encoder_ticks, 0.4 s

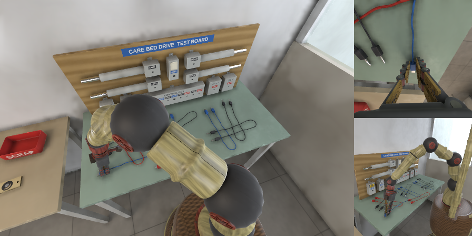R joints -41 16 39 88 25 33 -79, 437 434 833, -5 25 -97, -99 -17 1, 17. Torso joints 156. Base. Head -19 52. Camera 44 169 1643, 58 -20 -79, -32 -95 0
1584,2224,2487,3048,2328,2420,1146,17,156,0,0,2048,1832,2639

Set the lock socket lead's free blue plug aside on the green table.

1585,2226,2493,3047,2339,2412,1133,36,156,0,0,2048,1831,2639
